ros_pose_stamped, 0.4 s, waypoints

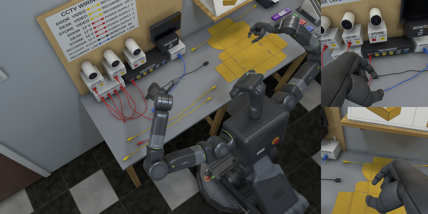R 463 -300 1056, 11 46 -88, 97 -24 0, 14, tips 14 27 124, 15 67 125, 7 44 74, -10 40 66, -21 39 59. L 465 296 1055, 11 -46 -88, -97 -24 0, 17, tips 15 -25 124, 15 -70 125, 6 -43 74, -10 -40 66, -21 -39 59. Base. Camera -122 659 2246, 39 -23 -89, -56 -83 -3
right_pose: {position: {x: 0.4631, y: -0.3000, z: 1.0556}, orientation: {x: -0.765, y: -0.596, z: -0.192, w: 0.152}}
right_gripper: {position: 0.0138}
right_thumb: {thumb_x: 0.0143, thumb_y: 0.0267, thumb_z: 0.1243}
right_index: {index_x: 0.0152, index_y: 0.0673, index_z: 0.1251}
right_middle: {middle_x: 0.0066, middle_y: 0.0438, middle_z: 0.0741}
right_ring: {ring_x: -0.0097, ring_y: 0.0404, ring_z: 0.0662}
right_little: {little_x: -0.0209, little_y: 0.0388, little_z: 0.0593}
left_pose: {position: {x: 0.4655, y: 0.2955, z: 1.0551}, orientation: {x: 0.764, y: -0.598, z: 0.192, w: 0.149}}
left_gripper: {position: 0.0165}
left_thumb: {thumb_x: 0.0146, thumb_y: -0.0248, thumb_z: 0.1244}
left_index: {index_x: 0.0150, index_y: -0.0695, index_z: 0.1251}
left_middle: {middle_x: 0.0060, middle_y: -0.0430, middle_z: 0.0738}
left_ring: {ring_x: -0.0097, ring_y: -0.0402, ring_z: 0.0657}
left_little: {little_x: -0.0214, little_y: -0.0392, little_z: 0.0594}
base: {forward: 0.0000, left: 0.0000, turn_left: 0.000}

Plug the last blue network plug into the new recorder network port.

right_pose: {position: {x: 0.4632, y: -0.2983, z: 1.0560}, orientation: {x: -0.765, y: -0.596, z: -0.191, w: 0.151}}
right_gripper: {position: 0.0131}
right_thumb: {thumb_x: 0.0145, thumb_y: 0.0268, thumb_z: 0.1243}
right_index: {index_x: 0.0151, index_y: 0.0670, index_z: 0.1251}
right_middle: {middle_x: 0.0066, middle_y: 0.0436, middle_z: 0.0740}
right_ring: {ring_x: -0.0097, ring_y: 0.0405, ring_z: 0.0663}
right_little: {little_x: -0.0206, little_y: 0.0387, little_z: 0.0592}
left_pose: {position: {x: 0.4655, y: 0.2972, z: 1.0546}, orientation: {x: 0.764, y: -0.598, z: 0.192, w: 0.149}}
left_gripper: {position: 0.0164}
left_thumb: {thumb_x: 0.0148, thumb_y: -0.0247, thumb_z: 0.1244}
left_index: {index_x: 0.0150, index_y: -0.0695, index_z: 0.1252}
left_middle: {middle_x: 0.0058, middle_y: -0.0431, middle_z: 0.0734}
left_ring: {ring_x: -0.0098, ring_y: -0.0402, ring_z: 0.0655}
left_little: {little_x: -0.0212, little_y: -0.0392, little_z: 0.0594}
base: {forward: -0.0017, left: 0.1175, turn_left: 0.003}
